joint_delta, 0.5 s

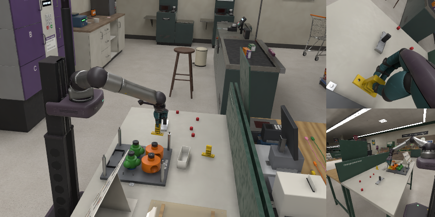R joints 54 70 65 95 -29 51 -81, 507 18 148, 0 0 -100, -1 100 0, 8, tips 15 33 124, 23 57 125, 5 55 125, -10 42 56, -22 42 51. Torso joints 830. Base. Camera 724 -1582 964, -11 91 -40, 99 13 4

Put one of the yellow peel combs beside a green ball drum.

R675493478624478492409492t502521492i499491497m500490495r500499500l501499501 B500500500
